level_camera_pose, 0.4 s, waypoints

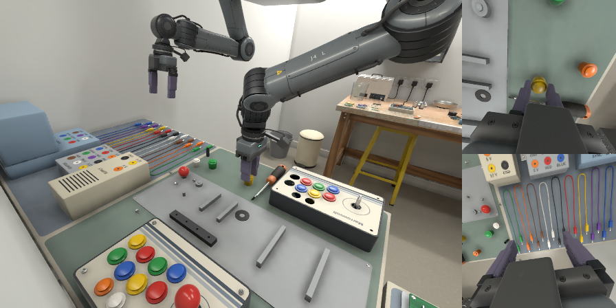R -244 177 780, -10 99 -13, -80 0 60, 94. L 71 365 546, 0 100 0, 60 0 80, 32. Base. Camera 400, 2 48 88, 100 -4 0
R439544445490599487420500560094 L518591387500600500560500580032 B500500500

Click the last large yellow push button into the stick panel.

L519589386500600500560500580000
